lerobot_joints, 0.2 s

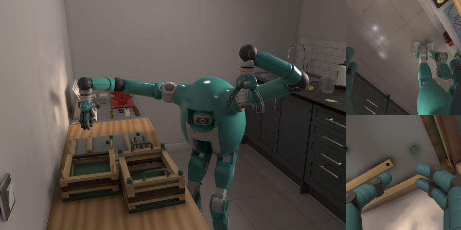R joints 80 93 -43 79 95 -102 -6, 496 -516 990, 1 0 -100, 96 26 1, 32, tips 0 -25 145, 12 24 147, -12 24 147. L joints 139 92 -77 103 -58 115 -41, 399 313 1169, 0 0 -100, 0 -100 0, 126, tips 0 75 145, 12 -74 147, -12 -74 147. Torso joints 413. Base. Camera 1659 639 1552, -84 -45 -31, -47 88 -2
{"right_j1.pos": 79.8, "right_j2.pos": 93.3, "right_j3.pos": -42.6, "right_j4.pos": 79.2, "right_j5.pos": 95.4, "right_j6.pos": -101.6, "right_j7.pos": -6.3, "right_grip.pos": 25, "right_thumb_x.pos": 0.0, "right_thumb_y.pos": -24.9, "right_thumb_z.pos": 145.0, "right_index_x.pos": 11.5, "right_index_y.pos": 24.1, "right_index_z.pos": 146.6, "right_middle_x.pos": -11.5, "right_middle_y.pos": 24.5, "right_middle_z.pos": 146.9, "left_j1.pos": 139.4, "left_j2.pos": 91.9, "left_j3.pos": -76.9, "left_j4.pos": 103.1, "left_j5.pos": -58.0, "left_j6.pos": 114.7, "left_j7.pos": -41.1, "left_grip.pos": 100, "left_thumb_x.pos": 0.0, "left_thumb_y.pos": 75.1, "left_thumb_z.pos": 145.4, "left_index_x.pos": 11.5, "left_index_y.pos": -74.1, "left_index_z.pos": 146.5, "left_middle_x.pos": -11.5, "left_middle_y.pos": -74.1, "left_middle_z.pos": 146.5, "t1.pos": 412.6, "forward.pos": 0.0, "left.pos": 0.0, "turn_left.pos": 0.0}

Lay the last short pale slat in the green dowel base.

{"right_j1.pos": 75.0, "right_j2.pos": 97.3, "right_j3.pos": -42.5, "right_j4.pos": 81.0, "right_j5.pos": 98.0, "right_j6.pos": -97.8, "right_j7.pos": 0.5, "right_grip.pos": 26, "right_thumb_x.pos": 0.0, "right_thumb_y.pos": -24.3, "right_thumb_z.pos": 145.0, "right_index_x.pos": 11.5, "right_index_y.pos": 24.2, "right_index_z.pos": 146.5, "right_middle_x.pos": -11.5, "right_middle_y.pos": 24.0, "right_middle_z.pos": 146.8, "left_j1.pos": 139.5, "left_j2.pos": 91.8, "left_j3.pos": -76.9, "left_j4.pos": 103.1, "left_j5.pos": -58.0, "left_j6.pos": 114.7, "left_j7.pos": -41.1, "left_grip.pos": 100, "left_thumb_x.pos": 0.0, "left_thumb_y.pos": 75.1, "left_thumb_z.pos": 145.4, "left_index_x.pos": 11.5, "left_index_y.pos": -74.1, "left_index_z.pos": 146.5, "left_middle_x.pos": -11.5, "left_middle_y.pos": -74.1, "left_middle_z.pos": 146.5, "t1.pos": 412.6, "forward.pos": 0.0, "left.pos": 0.0, "turn_left.pos": 0.0}
